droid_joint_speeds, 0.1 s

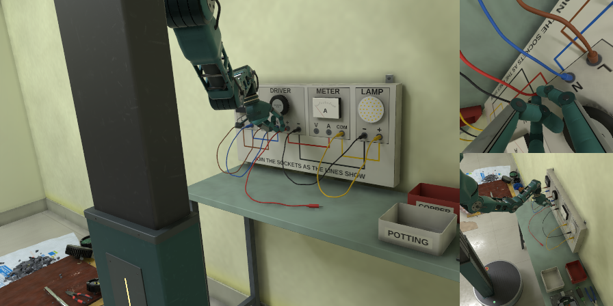R joints -26 42 61 -15 -108 25, 645 162 1042, 66 -24 -71, 74 13 66, 17, tips 0 29 106, 8 4 154, -11 6 154. Torso joints 824. Base. Camera -543 -621 1357, 73 63 -26, 63 -77 -9

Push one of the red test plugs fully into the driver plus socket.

[0.02, 0.08, -0.15, 0.00, 0.07, 0.00, 0.99, 0.000, 0.000, 0.000, 0.000, 0.000, 0.000, 0.000, 0.000, 0.000, 0.000, 0.000, 0.000, 0.00]
